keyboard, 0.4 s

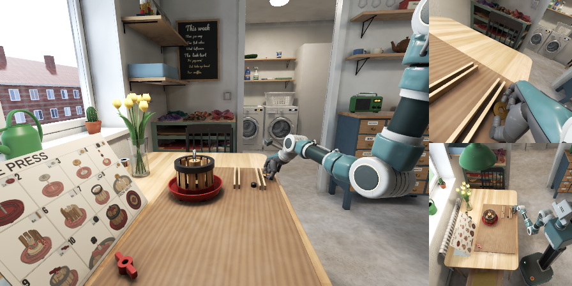R 231 378 865, -32 95 -2, -5 0 100, 18, tips 19 22 107, 17 66 108, 6 44 71, -10 40 64, -21 39 58. Base. Camera 1136, 0 24 97, 100 1 0

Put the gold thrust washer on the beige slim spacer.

> a4 r51 x16 thumb -1 1 -1 index 1 0 0 middle 0 0 -4 ring 0 0 -4 little 0 0 -3
